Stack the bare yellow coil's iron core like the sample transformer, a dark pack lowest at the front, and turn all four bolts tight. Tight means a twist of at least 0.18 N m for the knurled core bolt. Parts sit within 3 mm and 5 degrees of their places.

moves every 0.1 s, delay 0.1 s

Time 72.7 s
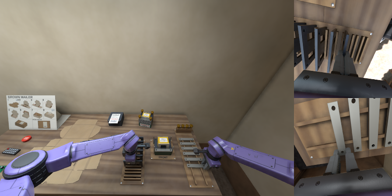C534 R590676320500600500501500600019e630582258 L478663321500600500499500400006e405593284

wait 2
Le500509498
Le499524493
Le501538489
Le504547485
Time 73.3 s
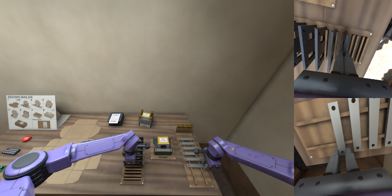C534 R590676320500600500500500600019e630581258 L478663321500600500499500400006e404595283

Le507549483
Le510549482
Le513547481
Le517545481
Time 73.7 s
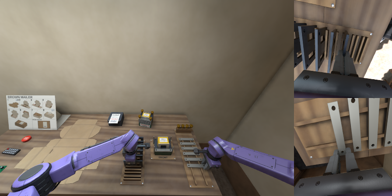C534 R590676320500600500500500600019e630581258 L478663321500600500499500400006e407612277

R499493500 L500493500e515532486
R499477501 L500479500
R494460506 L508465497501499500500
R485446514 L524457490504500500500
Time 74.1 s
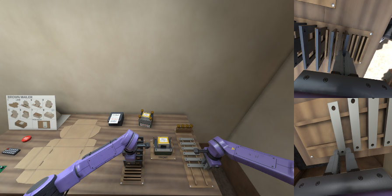C534 R590673321500600500500500600019e630580257 L478661321500600500499500400006e410619274

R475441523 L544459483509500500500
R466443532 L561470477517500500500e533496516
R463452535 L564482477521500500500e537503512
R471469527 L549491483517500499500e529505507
